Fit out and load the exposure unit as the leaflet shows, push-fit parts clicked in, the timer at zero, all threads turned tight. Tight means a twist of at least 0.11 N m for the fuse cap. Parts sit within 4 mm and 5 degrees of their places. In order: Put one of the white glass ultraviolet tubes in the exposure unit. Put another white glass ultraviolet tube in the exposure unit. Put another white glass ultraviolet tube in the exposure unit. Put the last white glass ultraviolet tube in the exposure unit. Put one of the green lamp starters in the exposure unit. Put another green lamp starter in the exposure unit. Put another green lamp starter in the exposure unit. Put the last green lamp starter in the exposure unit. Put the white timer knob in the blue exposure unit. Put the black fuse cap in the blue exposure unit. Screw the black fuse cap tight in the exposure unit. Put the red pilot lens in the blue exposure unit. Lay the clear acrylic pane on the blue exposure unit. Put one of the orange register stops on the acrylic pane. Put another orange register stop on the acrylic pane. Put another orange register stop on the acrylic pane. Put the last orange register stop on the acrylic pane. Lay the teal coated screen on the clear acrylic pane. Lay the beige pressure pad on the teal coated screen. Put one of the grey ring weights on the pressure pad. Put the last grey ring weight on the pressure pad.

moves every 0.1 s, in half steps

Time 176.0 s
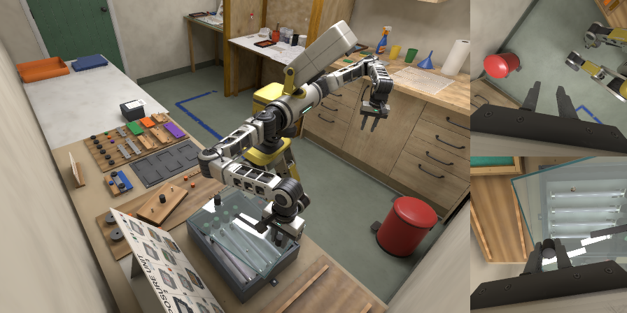C539 R535681367501600498423502564024e482643416 L656675513500600500406500534033e670625584

R455530513504528502500
R463548512504520502500
R475548509506510504500
R490536505
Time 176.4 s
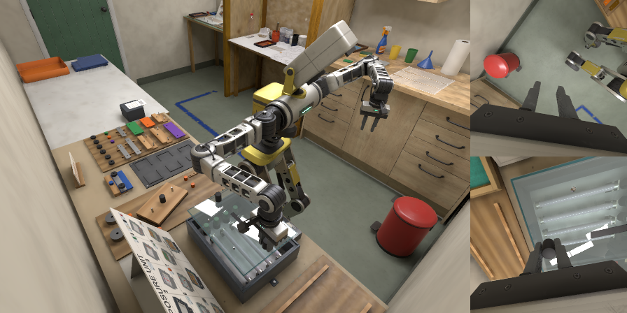C539 R526689369501600498438502578024e476644422 L656675513500600500406500534033e670625584

R498518502504500504500
hold
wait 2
R500498502504500502500
hold
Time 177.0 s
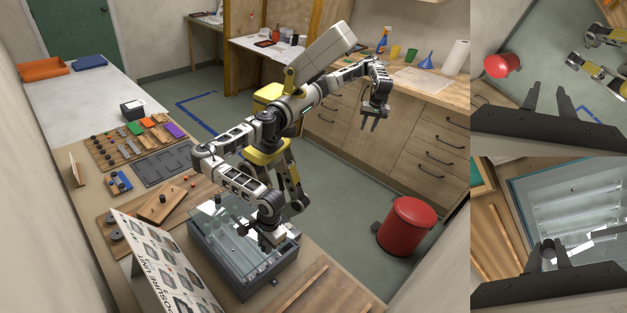C539 R525693369500600499438501578024e476644422 L656675513500600500406500534033e670625584

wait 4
R500496502
hold
hold
R500502500506500502500
R502510498508500502500
R504520494508500502500
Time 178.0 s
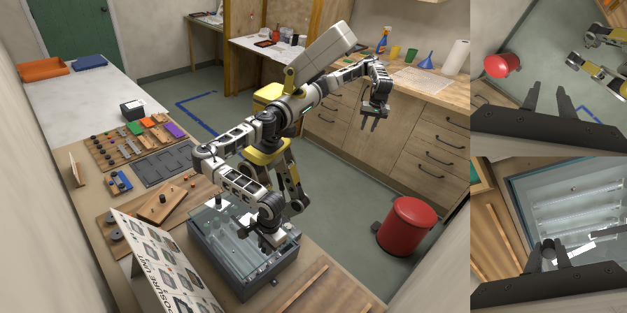C539 R526694369500600501438499578024e477644421 L656675513500600500406500534033e670625584

R504524492508500502500
R504520494510500503500
R504514496
R506506494
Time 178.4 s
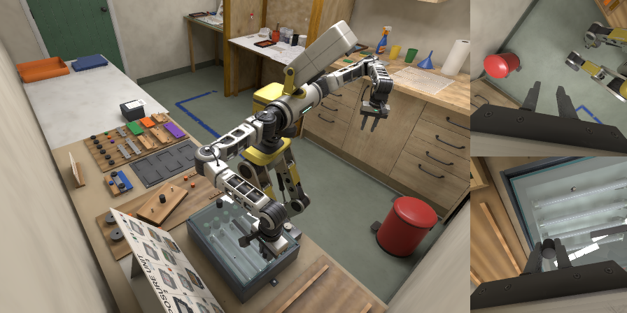C539 R527700367501600505438496578024e479644419 L656675513500600500406500534033e670625584

R506500494504500500500
R504498496502500500500
R500498498498500500500
R494496498
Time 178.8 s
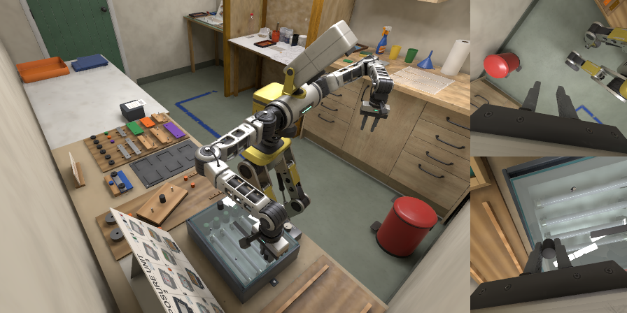C539 R528700366502600504438499578024e479644419 L656675513500600500406500534033e670625584

R488496495
R490502497500500504500
R496506502498500508500
R500508504
